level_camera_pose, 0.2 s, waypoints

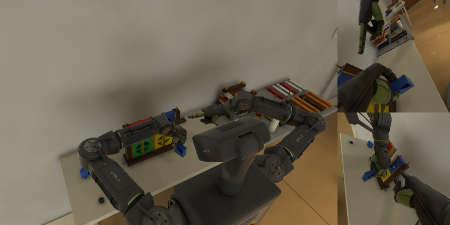R 233 763 787, -8 100 1, -93 -8 36, 0, tips 28 83 87, 27 146 95, 5 40 64, -10 37 58, -21 38 54. L 90 843 729, 1 100 -1, -69 0 -73, 18, tips 15 -30 124, 24 -63 125, 7 -63 126, -10 -41 58, -22 -41 53. Base. Camera 1736, 3 66 75, 100 -5 0
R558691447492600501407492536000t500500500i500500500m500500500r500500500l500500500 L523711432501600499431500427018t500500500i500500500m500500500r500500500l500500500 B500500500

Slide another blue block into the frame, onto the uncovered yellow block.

R557698450490599498403491523000t500500501i500501499r500501501 L520701432502600498443500418003t503475491i498513496m499515494r499499499l500499498
